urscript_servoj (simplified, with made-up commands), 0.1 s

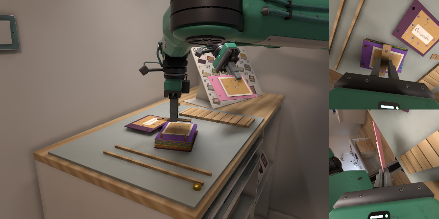R joints 86 20 -89 92 -44 81 5, 449 57 178, -67 38 -64, 57 -28 -77, 4. L joints 102 60 -111 112 91 -77 -100, 534 320 84, 0 0 -100, 49 -87 0, 21. Torso joints 637. Base. Camera 94 936 335, 59 -76 -29, -79 -61 0
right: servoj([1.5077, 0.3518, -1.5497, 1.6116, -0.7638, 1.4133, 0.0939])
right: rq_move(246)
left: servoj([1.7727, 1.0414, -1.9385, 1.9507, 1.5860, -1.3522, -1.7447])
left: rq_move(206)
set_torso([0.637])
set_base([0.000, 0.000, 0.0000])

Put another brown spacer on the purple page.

right: servoj([1.4812, 0.3628, -1.5353, 1.6179, -0.7318, 1.3862, 0.1076])
right: rq_move(255)
left: servoj([1.7788, 1.0830, -1.9390, 1.9888, 1.5776, -1.3704, -1.8201])
left: rq_move(224)
set_base([0.000, 0.000, -0.0004])
